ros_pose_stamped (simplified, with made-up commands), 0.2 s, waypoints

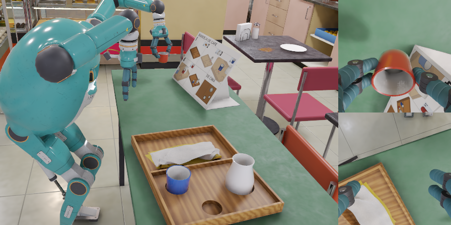R 342 -272 996, 0 1 -100, 1 100 1, 92, tips 0 -55 145, 12 54 146, -12 54 146. L 421 340 934, 17 -19 -97, 78 63 1, 45, tips 0 31 145, 12 -29 146, -12 -33 147. Base. Camera 510 -1313 1466, -2 88 -47, 100 5 6
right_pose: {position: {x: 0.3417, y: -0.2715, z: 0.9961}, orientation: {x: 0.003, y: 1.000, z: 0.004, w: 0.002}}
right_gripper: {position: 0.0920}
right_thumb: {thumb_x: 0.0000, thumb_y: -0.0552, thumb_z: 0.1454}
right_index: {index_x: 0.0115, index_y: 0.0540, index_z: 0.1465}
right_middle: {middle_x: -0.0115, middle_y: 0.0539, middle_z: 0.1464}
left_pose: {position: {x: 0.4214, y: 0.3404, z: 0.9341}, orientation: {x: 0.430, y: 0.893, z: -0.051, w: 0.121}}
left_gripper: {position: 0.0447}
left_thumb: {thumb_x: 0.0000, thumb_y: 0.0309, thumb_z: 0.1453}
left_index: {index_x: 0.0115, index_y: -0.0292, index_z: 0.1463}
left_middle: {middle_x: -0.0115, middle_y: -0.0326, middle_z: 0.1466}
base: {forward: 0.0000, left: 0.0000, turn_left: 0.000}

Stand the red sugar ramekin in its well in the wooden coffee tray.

right_pose: {position: {x: 0.3420, y: -0.2714, z: 0.9961}, orientation: {x: 0.002, y: 1.000, z: 0.004, w: 0.002}}
right_gripper: {position: 0.0924}
right_thumb: {thumb_x: 0.0000, thumb_y: -0.0554, thumb_z: 0.1454}
right_index: {index_x: 0.0115, index_y: 0.0544, index_z: 0.1464}
right_middle: {middle_x: -0.0115, middle_y: 0.0543, middle_z: 0.1463}
left_pose: {position: {x: 0.4108, y: 0.3139, z: 0.9361}, orientation: {x: 0.417, y: 0.899, z: -0.055, w: 0.119}}
left_gripper: {position: 0.0311}
left_thumb: {thumb_x: 0.0000, thumb_y: 0.0156, thumb_z: 0.1417}
left_index: {index_x: 0.0115, index_y: -0.0186, index_z: 0.1436}
left_middle: {middle_x: -0.0115, middle_y: -0.0207, middle_z: 0.1437}
base: {forward: -0.0001, left: 0.0002, turn_left: 0.000}
